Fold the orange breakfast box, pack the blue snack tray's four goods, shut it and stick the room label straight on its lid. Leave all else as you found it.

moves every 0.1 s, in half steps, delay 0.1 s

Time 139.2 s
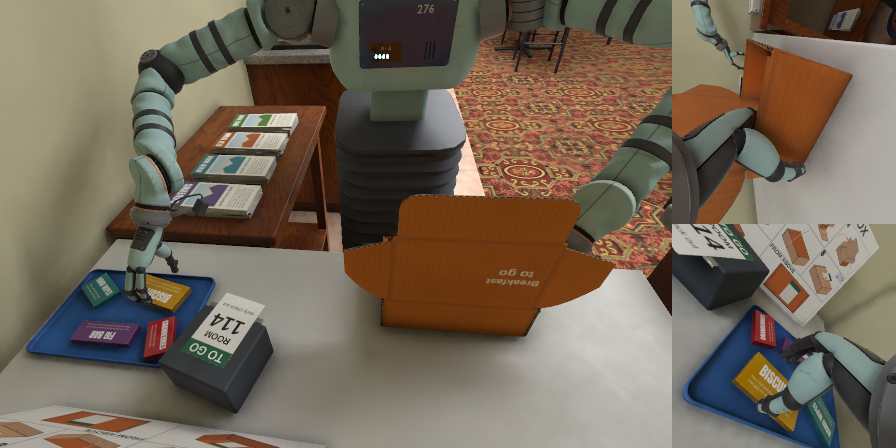C541 R412627355498600500465499406063t512501604i518577606m504577605e404560446 L572628339494587451600501491035t513484605i518436605m504436605e637539390

R500538500
R503526502
R502510504
R501500503
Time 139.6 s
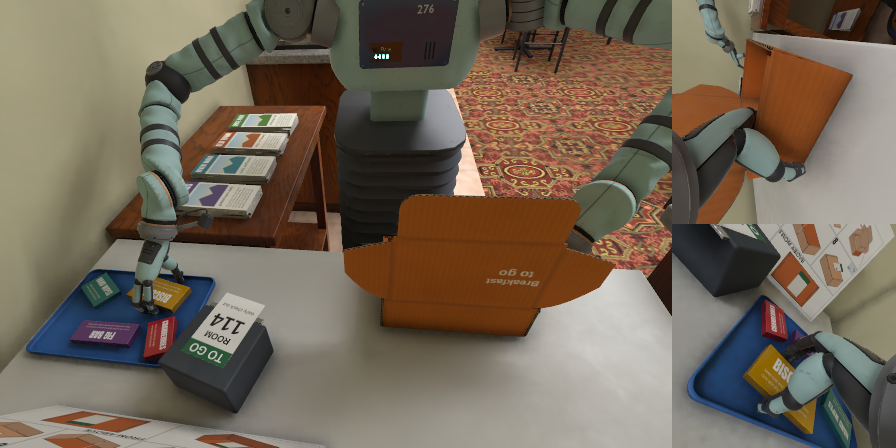C541 R412633355498600500465499406063t512501604i518577606m504577605e406564446 L572629339494587451600501491035t513484605i518436605m504436605e637539390

hold
Rt500501500m499500500
Rt500504500i500497500m499497500
Rt500509500i500492500m500491500
Rt500504500i500499500m500499500
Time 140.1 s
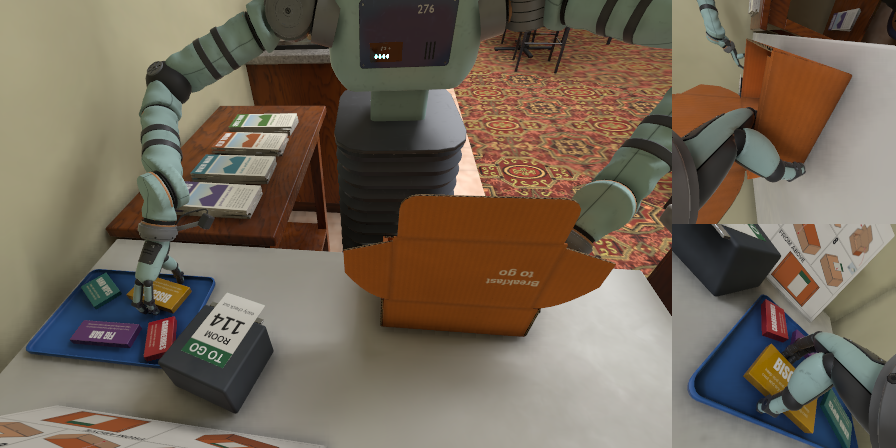C541 R412633355498600500465499406058t513503604i518573606m503574605e406564446 L572629339494587451600501491035t513484605i518436605m504436605e637539390

Rt501511500i500495500m500497500
Rt501517499i500491499m500495499
Rt501518498i500489499
Rt501517498i500489499m500493499
Rt501518498i500489499
